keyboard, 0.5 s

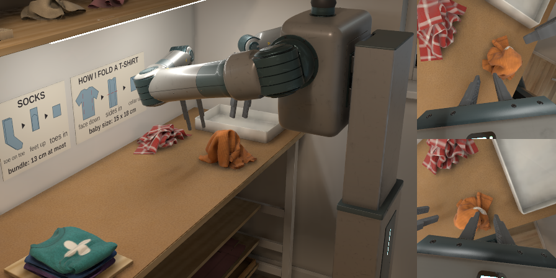R 109 747 2096, -14 99 -9, 88 17 44, 42. L -48 746 1987, 18 98 8, 98 -19 3, 38. Base. Camera 892, 0 37 93, 100 1 0

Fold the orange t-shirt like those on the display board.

R> a14 f51 w8 k2 e9 x3 L> d3 f51 w23 i2 e9 l1
